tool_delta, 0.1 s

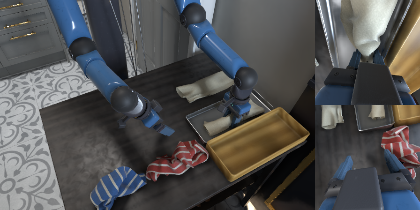R 14 694 521, 51 82 27, 46 0 -89, 94. L 286 771 585, 0 100 0, 46 0 -89, 37. Base. Camera 790, 0 76 65, 100 1 0

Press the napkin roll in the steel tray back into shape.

R500501500 L500500502500500500497 B500500500
